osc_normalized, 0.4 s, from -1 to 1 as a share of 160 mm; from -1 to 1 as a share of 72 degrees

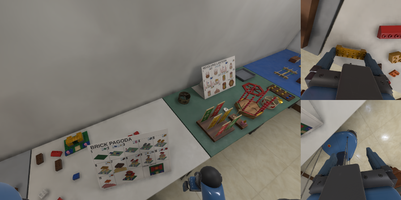R 232 -221 120, 0 0 -100, -3 -100 0, 94. L 47 494 31, 0 0 -100, 77 -64 0, 92. Base. Camera 110 0 894, 68 0 -73, 0 -100 0

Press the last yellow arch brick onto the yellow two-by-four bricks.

[0.000, 0.000, 0.000, 0.000, 0.000, 0.000, -1.00, 0.000, 0.000, -0.005, -0.001, -0.002, 0.000, -0.04, 0.000, 0.000, 0.000]
